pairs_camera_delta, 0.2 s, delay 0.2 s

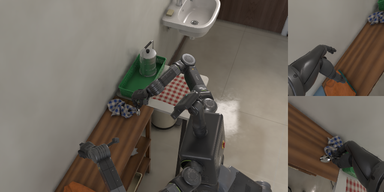R -35 60 2006, 0 66 75, -92 -30 27, 0, tips 15 41 124, 23 51 126, 6 50 125, -10 42 57, -22 41 52. L -256 294 1654, -5 61 79, 67 61 -42, 96, tips 15 12 123, 23 -106 124, 7 -106 125, -10 -40 66, -22 -39 60. Base. Camera 1656, -1 -66 -75

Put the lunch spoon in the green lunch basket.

R: position x=-7 y=-76 z=-1 rotation rx=+0.2 ry=+1.6 rz=+2.9 thumb thumb_x=+0 thumb_y=+4 thumb_z=-2 index index_x=+0 index_y=-3 index_z=-1 middle middle_x=+0 middle_y=-2 middle_z=-1 ring ring_x=+0 ring_y=+0 ring_z=+1 little little_x=+0 little_y=+0 little_z=+1 | L: position x=+0 y=+0 z=+0 rotation rx=-0.1 ry=+0.0 rz=+0.0 thumb thumb_x=+0 thumb_y=+0 thumb_z=+0 index index_x=+0 index_y=+0 index_z=+0 middle middle_x=+0 middle_y=+0 middle_z=+0 ring ring_x=+0 ring_y=+0 ring_z=+0 little little_x=+0 little_y=+0 little_z=+0 | base forward=+0 left=+0 turn_left=+0.0
